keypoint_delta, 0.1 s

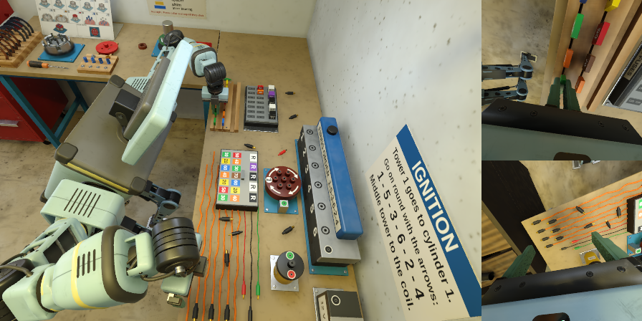R -80 644 138, 0 100 0, 17 0 99, 110. L -62 860 891, 0 100 0, 100 0 -2, 8. Base. Camera 912, 5 81 58, 100 -6 0

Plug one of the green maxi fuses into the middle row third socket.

R500500500 L518462510493500502508500497
